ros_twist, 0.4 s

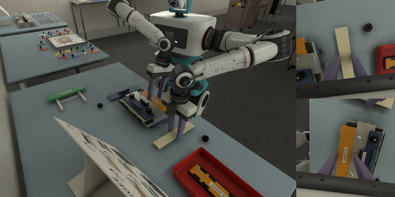R 362 79 909, 22 -5 -97, 95 -21 23, 56. L 473 274 882, 0 0 -100, 22 98 0, 39. Base. Camera 914 506 1404, -62 -52 -59, -65 76 0

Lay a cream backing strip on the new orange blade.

right_twist: {linear: {x: 0.000, y: 0.000, z: 0.009}, angular: {x: 0.00, y: 0.00, z: 0.00}}
right_gripper: {position: 0.056}
left_twist: {linear: {x: 0.000, y: 0.000, z: 0.008}, angular: {x: 0.00, y: 0.00, z: 0.00}}
left_gripper: {position: 0.033}
cmd_vel: {linear: {x: 0.000, y: 0.000}, angular: {z: 0.000}}
